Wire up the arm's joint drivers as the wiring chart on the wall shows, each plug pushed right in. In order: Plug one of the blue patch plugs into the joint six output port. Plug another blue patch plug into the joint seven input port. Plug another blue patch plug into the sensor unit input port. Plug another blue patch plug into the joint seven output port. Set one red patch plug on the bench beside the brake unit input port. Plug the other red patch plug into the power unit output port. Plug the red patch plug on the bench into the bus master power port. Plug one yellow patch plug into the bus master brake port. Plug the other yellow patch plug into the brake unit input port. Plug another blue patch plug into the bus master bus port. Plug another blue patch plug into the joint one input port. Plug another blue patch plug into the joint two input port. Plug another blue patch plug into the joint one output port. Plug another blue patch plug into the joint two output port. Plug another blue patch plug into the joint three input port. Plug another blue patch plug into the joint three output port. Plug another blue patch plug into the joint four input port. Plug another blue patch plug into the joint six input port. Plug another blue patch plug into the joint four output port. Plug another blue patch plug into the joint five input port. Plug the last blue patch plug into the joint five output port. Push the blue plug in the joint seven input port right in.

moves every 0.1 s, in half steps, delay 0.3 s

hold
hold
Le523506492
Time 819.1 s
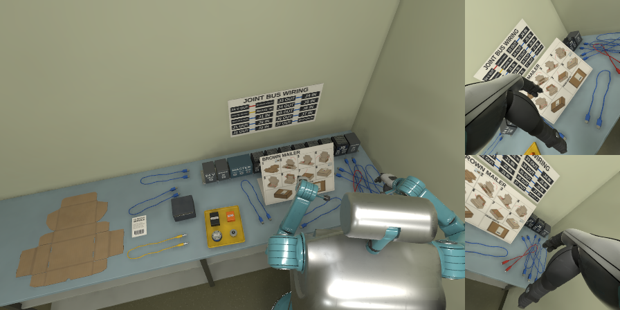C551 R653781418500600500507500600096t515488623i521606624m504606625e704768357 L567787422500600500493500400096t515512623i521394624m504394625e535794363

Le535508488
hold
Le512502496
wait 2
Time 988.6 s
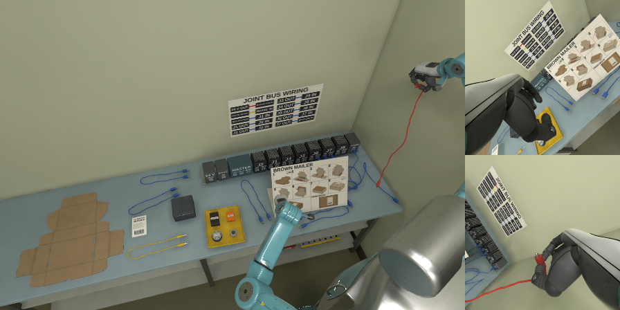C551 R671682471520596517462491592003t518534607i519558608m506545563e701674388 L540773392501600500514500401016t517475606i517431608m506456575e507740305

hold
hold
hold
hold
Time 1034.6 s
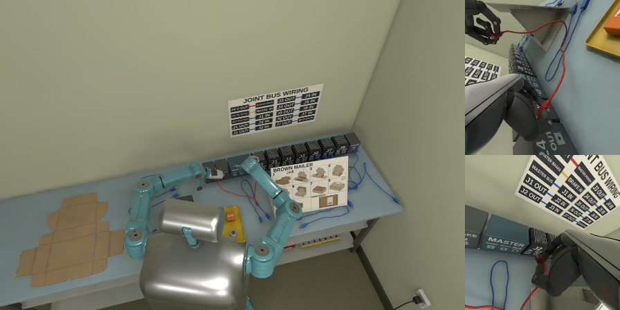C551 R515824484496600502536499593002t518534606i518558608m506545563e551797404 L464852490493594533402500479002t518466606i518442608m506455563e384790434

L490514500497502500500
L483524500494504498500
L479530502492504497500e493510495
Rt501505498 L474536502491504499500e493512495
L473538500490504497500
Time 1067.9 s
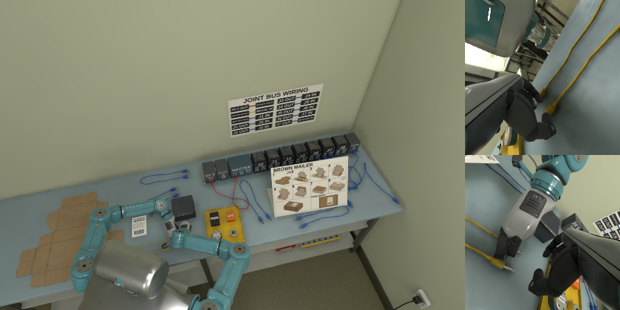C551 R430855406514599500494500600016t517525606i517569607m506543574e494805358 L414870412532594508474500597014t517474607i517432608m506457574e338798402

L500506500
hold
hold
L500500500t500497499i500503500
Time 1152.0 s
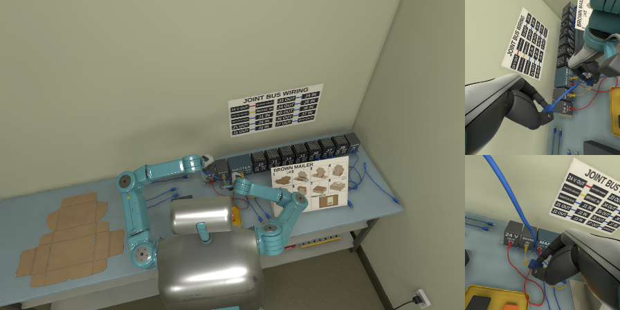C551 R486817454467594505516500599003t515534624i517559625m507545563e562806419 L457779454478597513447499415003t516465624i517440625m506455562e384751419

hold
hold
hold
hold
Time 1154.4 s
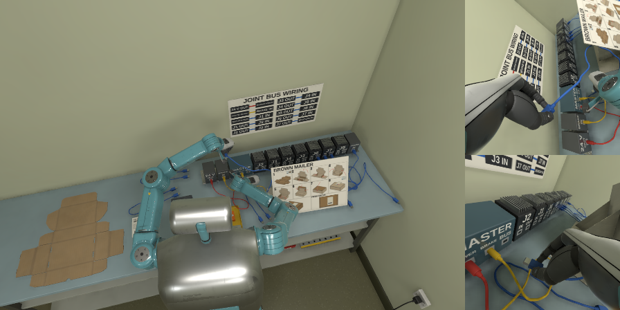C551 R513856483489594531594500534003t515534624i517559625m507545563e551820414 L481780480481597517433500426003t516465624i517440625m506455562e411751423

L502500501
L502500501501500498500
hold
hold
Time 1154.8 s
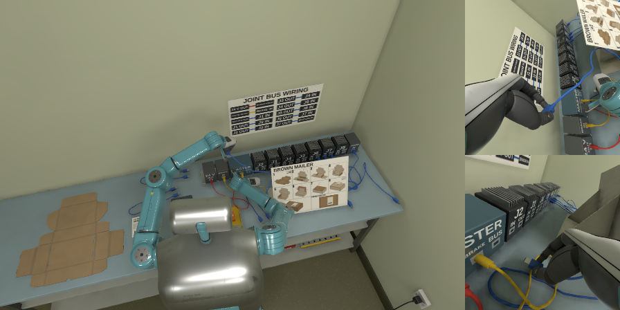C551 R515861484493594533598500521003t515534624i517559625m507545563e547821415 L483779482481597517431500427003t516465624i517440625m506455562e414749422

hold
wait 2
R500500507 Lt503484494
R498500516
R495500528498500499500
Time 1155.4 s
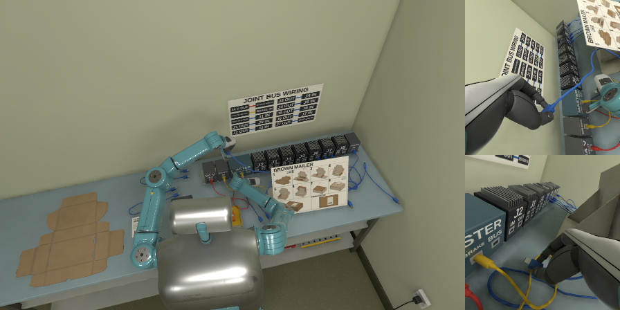C551 R515861484493594533598500521003t515534624i517559625m507545563e547822415 L483779482482597518431500427003t516465624i517440625m506455562e414750422

R494500540498502499500
R492500546
R494500547500502497500
R494500543
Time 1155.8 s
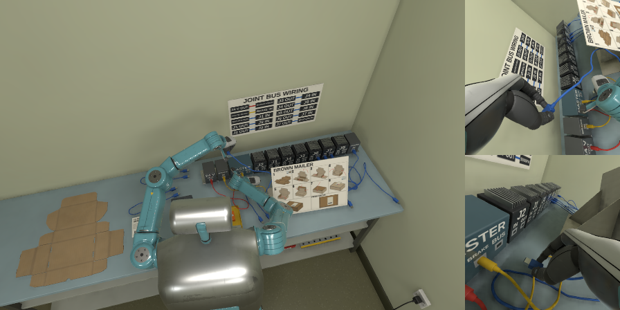C551 R515861487493594532598500521003t515534624i517559625m507545563e545821416 L483780482482597518431500427003t517465624i517440625m506455562e414750422

R495498535
R495498524
R498500513
R498500506
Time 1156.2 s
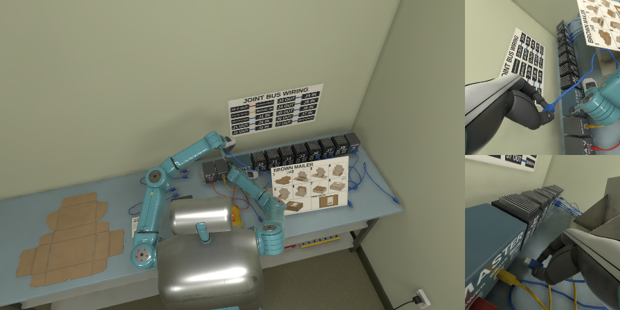C551 R514862497495595531598499519003t515534624i517559625m507545563e538817421 L483780482482597518431500427003t517465624i517440625m506455562e414750422

Lt501484495
hold
hold
hold
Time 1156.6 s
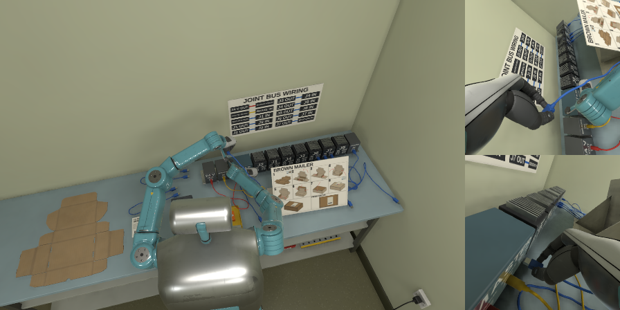C551 R513862501495595532598499519003t516534624i517559625m507545563e535816423 L483779482482597518431500427003t517465624i517440625m506455562e414750422

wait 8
R500500503
R498500506500502500500
R497500508
R497500508
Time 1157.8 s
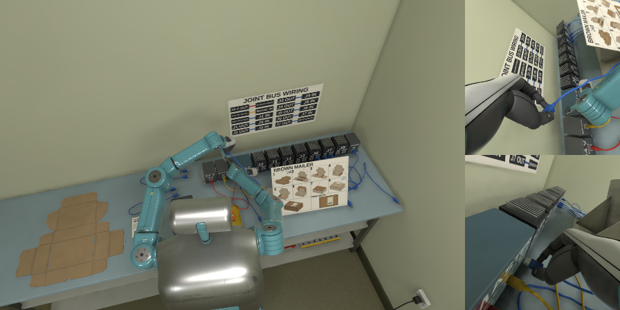C551 R513861501495595532598498519003t516534624i517559625m507545563e535816423 L483780482482597518431500427003t517466624i517440625m506455562e414750422

R497500508
R495500507502500501500
R495500507
R495500507
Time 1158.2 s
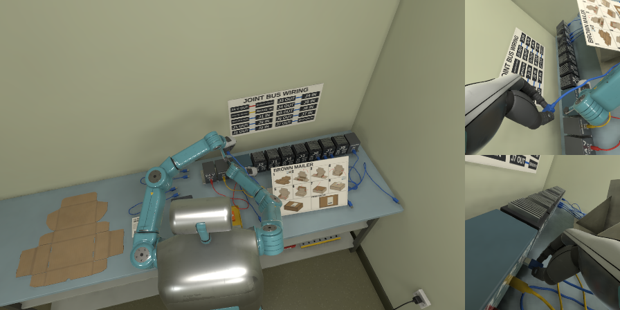C551 R513862502495595532598498518003t516534624i517559625m507545563e533815424 L483780482482597518431500427003t517466624i517440625m506455562e414750422

hold
hold
hold
Ri502482493
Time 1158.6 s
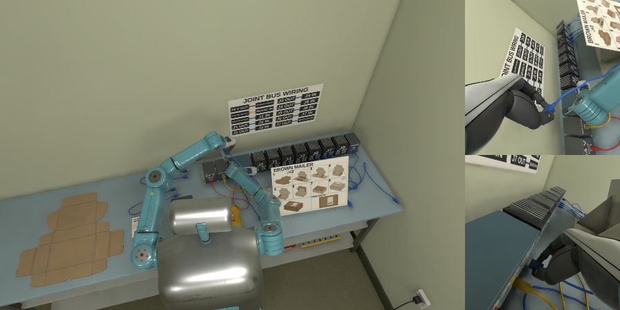C551 R512862503495595532598499518003t515534624i517559625m507545563e532814424 L483779482482597518431500427003t517466624i517440625m506455562e414750422

hold
Lt500484494
hold
hold
hold
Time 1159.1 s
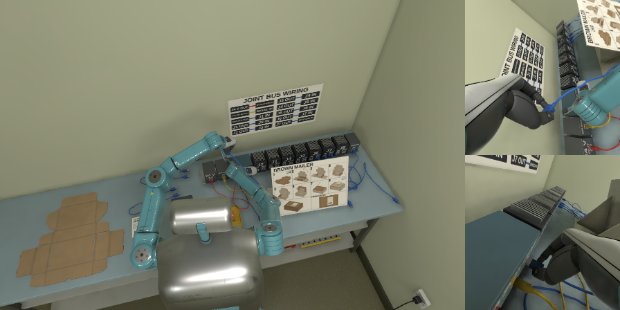C551 R512861503495594532598499518003t515534624i516559625m507545563e532814424 L483779482482597518431500427003t517466624i517440625m506455562e414750422

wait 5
Rt504527489i505473487
R499500504t506538480i508463478
R495498507t506539479i508462477
R494498508502498501500
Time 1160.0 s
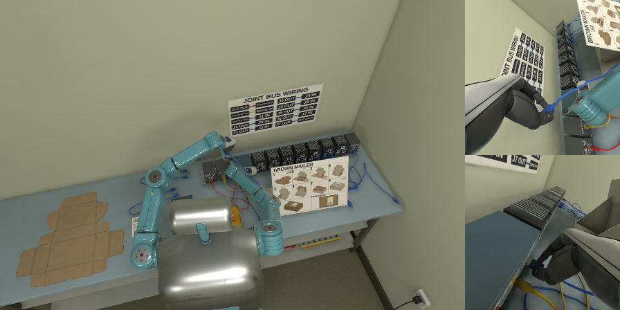C551 R512861503495594532598499518003t515534624i516559625m507545563e532814424 L483779482482597518431500427003t516465624i517440625m506455562e414750422

R492498511i508461476
R491500513
R487498515
R486498517
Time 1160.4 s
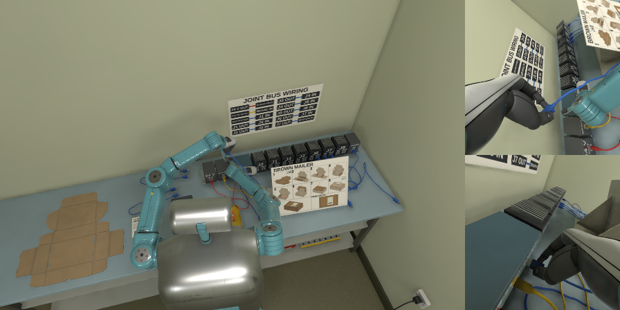C551 R512861504495594533598499518001t514536623i516559625m507545563e531814424 L483779482482597518431500427003t516465624i517440625m506455562e414750422

R485498518503496502500 L498502503
R485498518
R484498516
R486500512
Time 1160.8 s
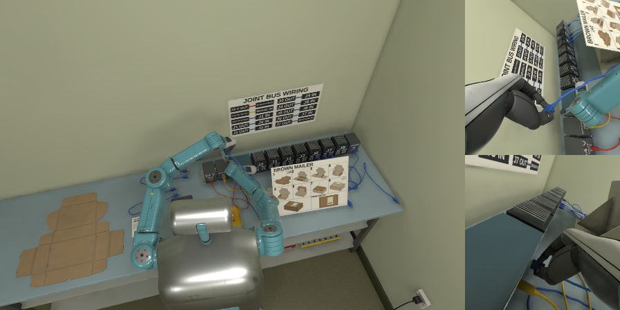C551 R511861505496595532598498518001t512537623i516560625m507545563e529813425 L484779482482597518431500427003t516465624i517440625m506455562e414750422

R494500505500498503500
R501502498499498502500
R500502497
hold
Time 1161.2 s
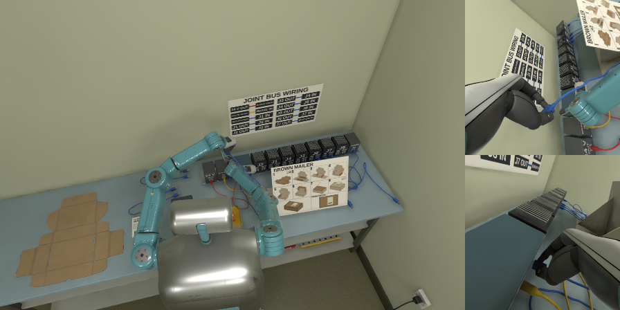C551 R511861506495594533598498518000t509538622i515561625m507545563e529813425 L483779482482597518431500427003t516465624i517440625m506455562e414750422

hold
hold
hold
hold
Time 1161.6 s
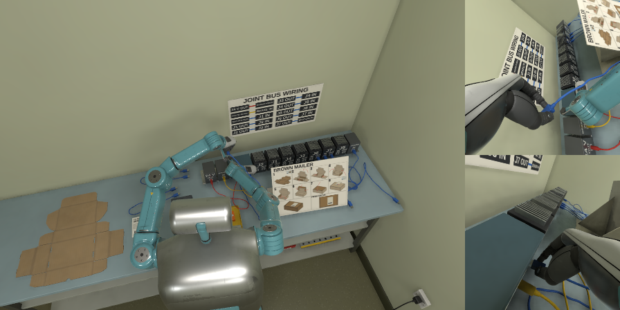C551 R511861505495595532598499519000t511537622i516561625m507545563e530813425 L483780482482597518431500427003t516465624i517440625m506455562e414750422

hold
R497502500500500500500
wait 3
Rt509536480i508460476 Lt502484494
Rt508535482i507462478
Rt504518493i503480492
Rt501500500i501500500
Rt500499500i500501500
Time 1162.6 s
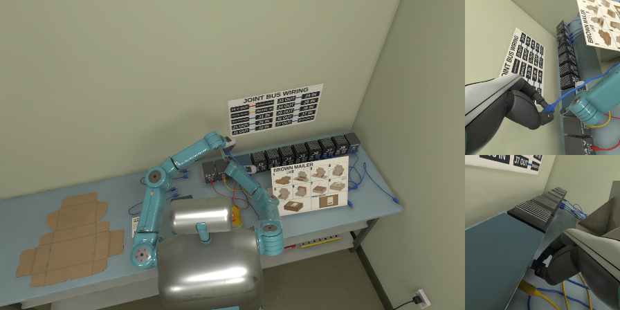C551 R511861505495595532598499519000t511537622i516561625m507545563e530813425 L483780482482597518431500427003t516465624i517440625m506455562e414750422

Rt500498500i499501500
Rt500498500i499501500
Rt501497500i500502500
Rt501497500
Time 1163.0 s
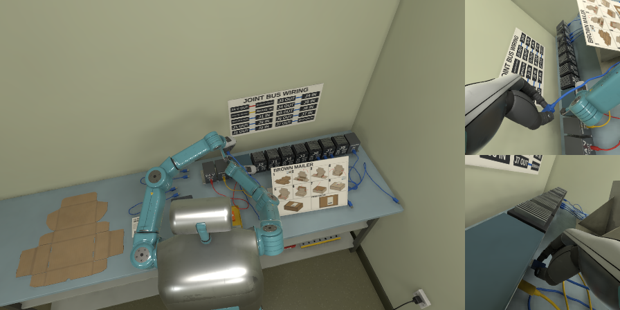C551 R511861505495595532598499519003t510536623i517563626m507545563e530813425 L483780482482597518431500427003t517465624i517440625m506455562e414750422

Ri500502499
R503500500t502497500i500500499m500499504
R504500498502498501500t502497501m500499507
R505500493t503498501i499499500m500498507
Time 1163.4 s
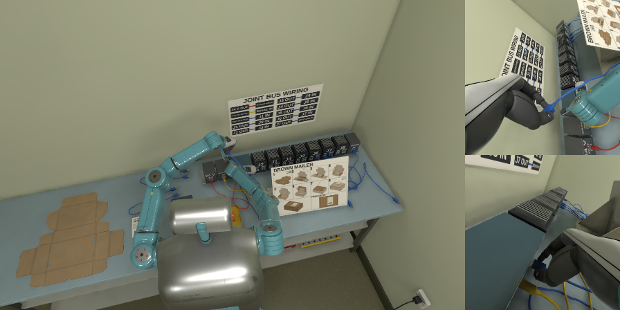C551 R511861505495595532598499519007t511533623i516565626m507545563e530813425 L483780482482597518431500427003t517465624i517440625m506455562e414750422

R505500493499498502500m500500503
R503500495t502499501m500500502
Rm500500502e509496501
R500500500
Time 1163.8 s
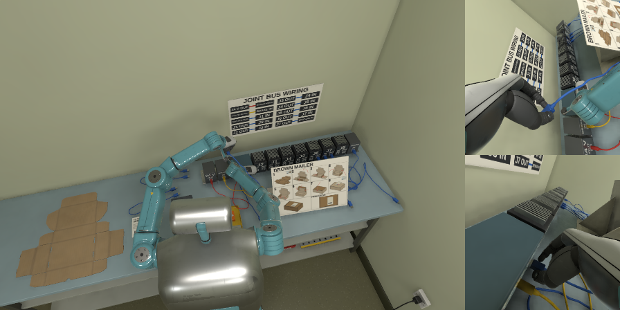C551 R511861505494594533598499520009t513530623i516565625m507543569e531814424 L483780482482597518431500427003t517465624i517440625m506455562e414750422

R499498502502500501500m499500502
Rm499500502
hold
Rm500501502
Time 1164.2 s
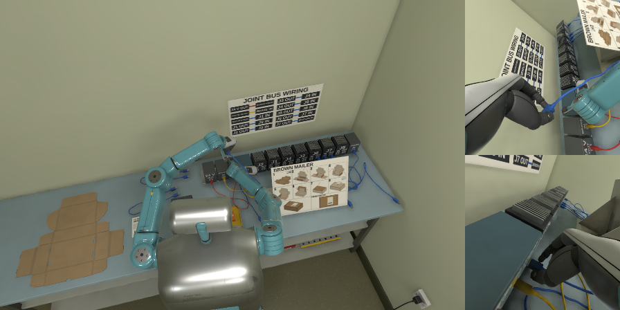C551 R512861504493594532598500520010t515529624i515565625m507543571e533814424 L483780482482597518431500427003t517465624i517440625m506455562e414750422

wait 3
Rt500505500i500496500
hold
Rt500505500i500496500
Rt500505500i500495500
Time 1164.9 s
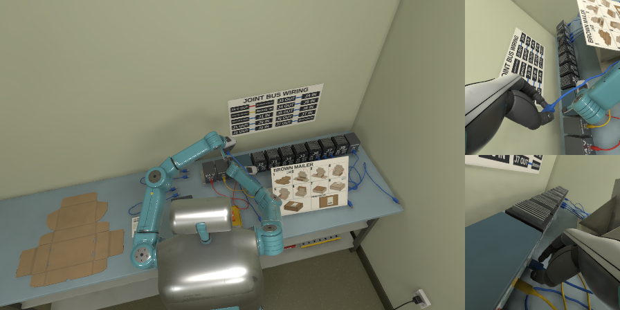C551 R512861504493594533598500520010t515529624i515565625m506543574e533814424 L483780482482597518431500427003t517465624i517440625m506455562e414750422

Rt500499500i500497500
Rt501507498i501494498m500500499
Rt502514495i502487495m500500497
Rt502519493i503483493
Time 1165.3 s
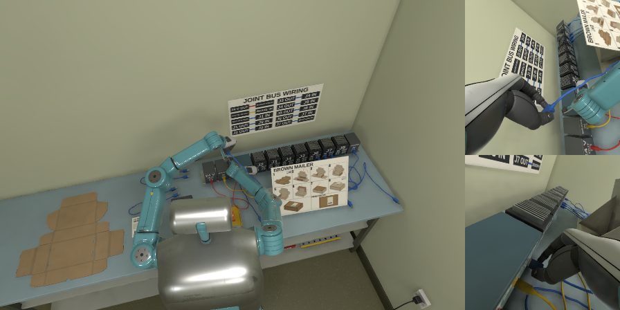C551 R512861504493594533598500520005t515533625i515561626m506543574e533814424 L483780482482597518431500427003t517465624i517440625m506455562e414750422

Ri503484494m500500497
R499500502500498500500t502518494i503484494m500500497
R498498503m500500497
R495498504502498501500m500500497
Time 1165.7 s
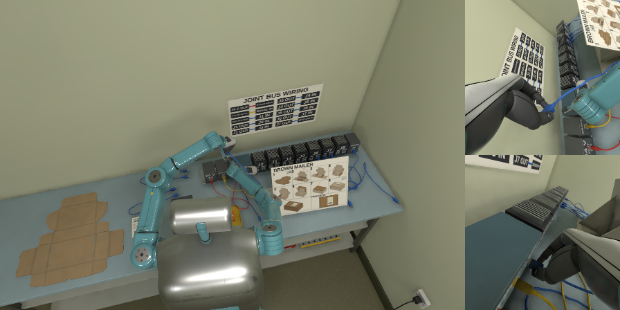C551 R512861504493594533598500520003t515534624i516560625m506544572e533814424 L483780482482597518431500427003t517465624i517440625m506455562e414750422

hold
Ri503483494m500500497
R497500505
hold
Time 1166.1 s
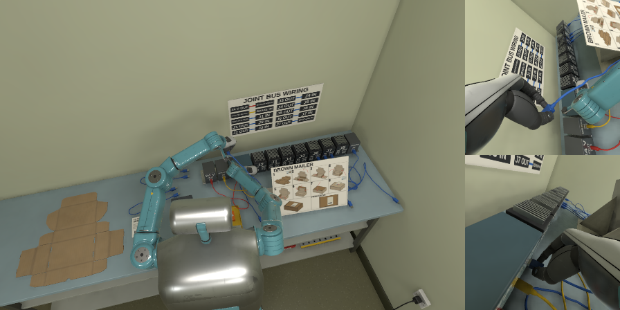C551 R512861504493594533598500521002t515535624i516560625m506544569e533814424 L483780482482597518431500427003t517465624i517440625m506455562e414750422

Ri502482493m500500497
hold
hold
Rt504516494m500501499
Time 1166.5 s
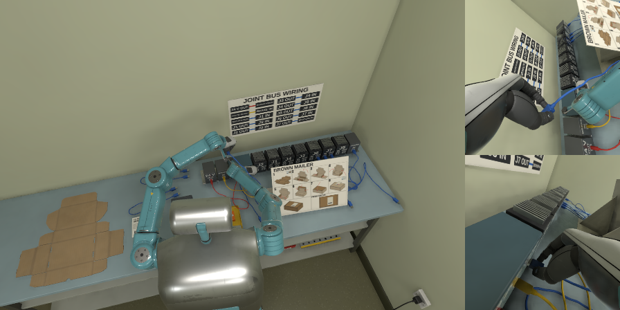C551 R512861504493594533598500521002t514535624i517561625m506544566e533814424 L483779482482597518431500427003t517465624i517440625m506455562e414750422

hold
hold
hold
hold
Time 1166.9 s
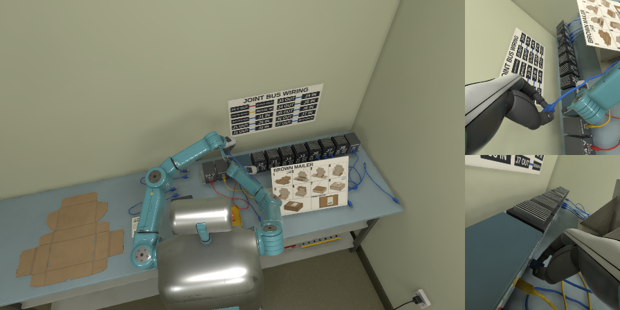C551 R512861504493594533598500521002t514535624i516560625m506544563e533814424 L483780482482597518431500427003t517465624i517440625m506455562e414750422

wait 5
R496500502
R494500501
R494500501
R496500499
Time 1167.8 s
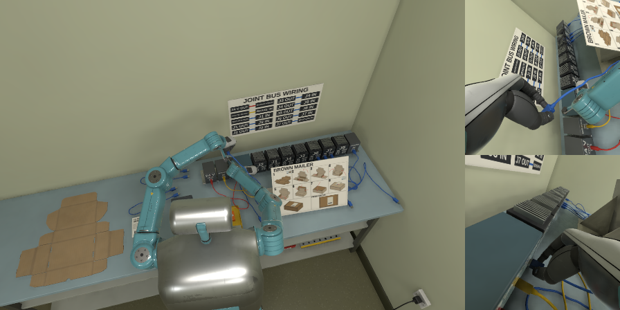C551 R511861504493594533598500521002t514535624i516560625m506545563e533814424 L483779482482597518431500427003t517465624i517440625m506455562e414750422

R496500499
hold
hold
hold
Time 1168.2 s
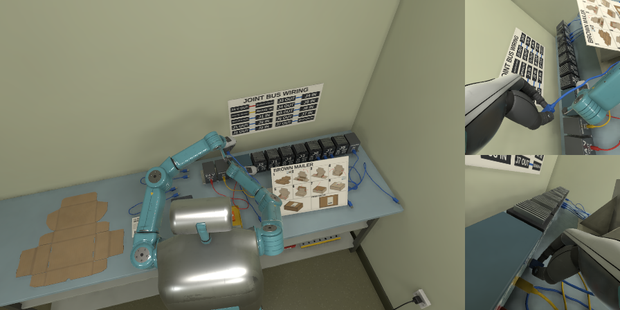C551 R511861504493594533598500521002t515535624i516560625m506545563e533814424 L483780482482597518431500427003t517465624i517440625m506455562e414750422

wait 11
Rt502520493i504478491
R496500502t504532484i507466482
R495500504t505538480i508461477
R493500507t506538479i509461476
R490500510502498501500
R490498515t506538479
